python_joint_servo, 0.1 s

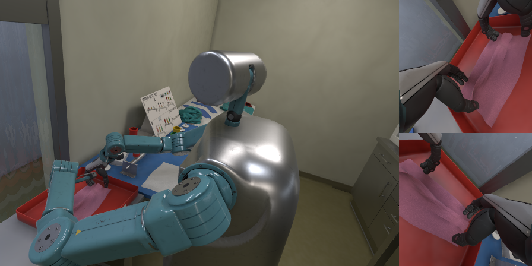R joints 49 19 -53 82 28 -79 43, 540 -119 44, -19 -1 -98, 98 4 -19, 58, tips 15 10 124, 21 83 125, 4 83 125. L joints 58 15 -65 74 39 -69 33, 550 57 49, -16 6 -99, -93 33 17, 57, tips 15 -11 124, 21 -83 125, 4 -83 125. Torso joints 383. Base. Camera 1 558 724, 19 -89 -41, -94 -29 17
right.servo_j([0.858, 0.339, -0.930, 1.428, 0.487, -1.376, 0.758])
right.gripper.move(0.058)
right.move_thumb(0.015, 0.010, 0.124)
right.move_index(0.021, 0.083, 0.125)
right.move_middle(0.004, 0.083, 0.125)
left.servo_j([1.017, 0.268, -1.142, 1.293, 0.677, -1.198, 0.580])
left.gripper.move(0.057)
left.move_thumb(0.015, -0.011, 0.124)
left.move_index(0.021, -0.083, 0.125)
left.move_middle(0.004, -0.083, 0.125)
torso.move(0.383)
base.move(0.000, 0.000, 0.000)

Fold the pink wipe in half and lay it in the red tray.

right.servo_j([0.844, 0.363, -0.925, 1.493, 0.465, -1.381, 0.781])
right.move_thumb(0.015, 0.011, 0.124)
left.servo_j([1.001, 0.306, -1.129, 1.387, 0.630, -1.216, 0.653])
left.gripper.move(0.058)
